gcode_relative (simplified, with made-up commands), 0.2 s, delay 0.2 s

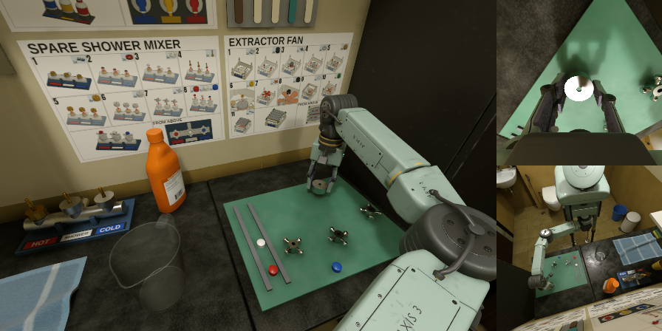R 705 -366 53, 0 0 -100, -68 -73 0, 45. Base. Head -13 34. Camera 242 -21 488, 80 -19 -57, -23 -97 0

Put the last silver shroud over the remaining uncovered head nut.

G91 G1 X-3.0 Y42.9 Z17.9 A-0.2 B-0.2 C2.8 S39.3
